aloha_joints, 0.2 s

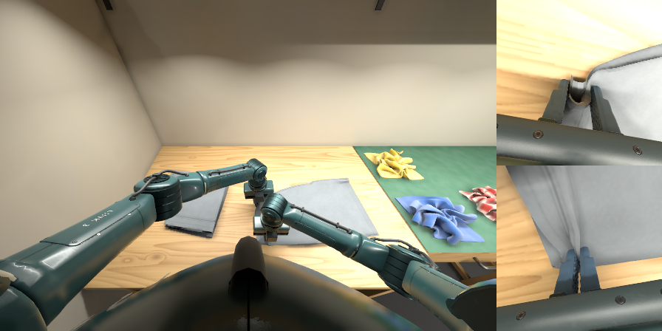R joints 30 22 -64 100 36 -93 62, 355 -71 798, 1 0 -100, 1 -100 0, 5. L joints 61 -3 -91 47 73 -65 -128, 498 -54 795, 0 -14 -99, 1 -99 14, 29. Torso joints 481. Base. Head 0 45. Camera 109 1 1411, 71 0 -71, 0 -100 0
[1.062, -0.054, -1.586, 0.817, 1.273, -1.129, -2.226, 0.27, 0.518, 0.392, -1.117, 1.740, 0.624, -1.626, 1.078, 0.05, 0.481, 0.000, 0.000, 0.000, 0.001, 0.787]

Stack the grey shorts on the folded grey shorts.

[1.047, -0.043, -1.568, 0.825, 1.284, -1.095, -2.249, 0.21, 0.516, 0.391, -1.119, 1.730, 0.625, -1.621, 1.074, 0.00, 0.480, 0.000, 0.000, 0.000, 0.002, 0.786]
